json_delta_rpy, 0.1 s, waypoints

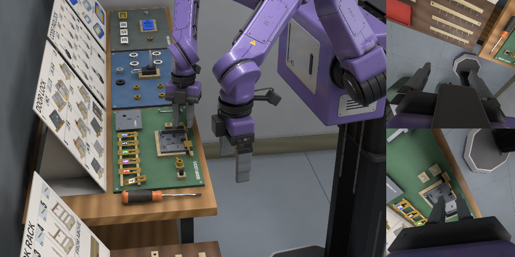R 428 -117 59, 4 5 -100, -89 46 -1, 28. L 446 381 243, 0 0 -100, 0 -100 0, 94. Base. Camera 818 1435 993, -22 -83 -51, -96 27 -1

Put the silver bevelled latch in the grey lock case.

{"right": {"position": {"x": 0.5, "y": -72.8, "z": 0.0}, "rotation": {"roll": 4.6, "pitch": -1.9, "yaw": -32.1}, "grip": 0.42}, "left": {"position": {"x": 0.3, "y": -0.1, "z": 0.5}, "rotation": {"roll": 0.1, "pitch": 0.0, "yaw": 0.0}}, "base": {"forward": 0.0, "left": 0.0, "turn_left": -0.1}}
